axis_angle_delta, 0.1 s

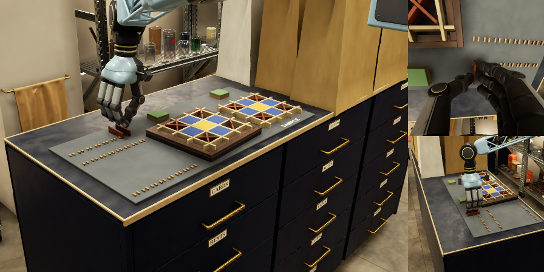R 833 211 61, 1 11 -99, 5 99 11, 7, tips 0 -16 176, 30 13 178, 0 14 178, -30 14 178. Base. Camera -117 997 574, 58 -70 -42, -76 -65 2

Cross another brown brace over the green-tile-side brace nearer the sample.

position: 0.1 -0.1 -0.6; gripper: 0.8; thumb: 0.0 0.0 0.0; index: 0.0 0.0 0.0; middle: 0.0 0.0 0.0; ring: 0.0 0.0 0.0
base: 0.0 0.0 0.0
